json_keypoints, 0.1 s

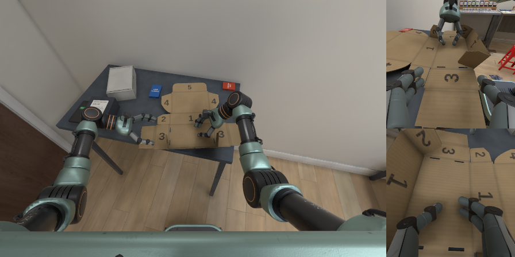R 566 -29 803, 1 63 -78, 98 16 13, 30, tips 0 -24 146, 12 22 147, -12 23 147. L 539 184 833, 8 -88 -47, -100 -6 -6, 102, tips 0 61 146, 12 -59 147, -12 -59 147. Base. Head 0 55. Camera 121 2 1445, 57 0 -82, 0 -100 0
{"right": {"points": [565.1, -103.7, 896.7, 541.4, -32.6, 799.8, 590.1, -24.8, 806.4], "thumb": [0.0, -24.2, 146.1], "index": [11.5, 22.1, 146.6], "middle": [-11.5, 23.1, 146.8]}, "left": {"points": [529.7, 289.7, 889.4, 478.4, 180.6, 829.4, 600.4, 187.9, 836.6], "thumb": [0.0, 60.5, 145.7], "index": [11.5, -58.9, 146.6], "middle": [-11.5, -59.1, 146.7]}, "base": [0.0, 0.0, 0.000], "head": [-0.001, 0.960]}

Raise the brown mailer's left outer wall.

{"right": {"points": [564.2, -105.7, 885.9, 541.4, -35.7, 788.0, 589.8, -27.9, 794.8], "thumb": [0.0, -24.4, 147.1], "index": [11.5, 22.4, 146.4], "middle": [-11.5, 22.3, 147.0]}, "left": {"points": [526.3, 304.4, 907.8, 477.5, 205.1, 829.8, 598.1, 198.4, 863.6], "thumb": [0.0, 61.9, 145.6], "index": [11.5, -60.5, 146.2], "middle": [-11.5, -60.7, 146.4]}, "head": [0.000, 0.960]}
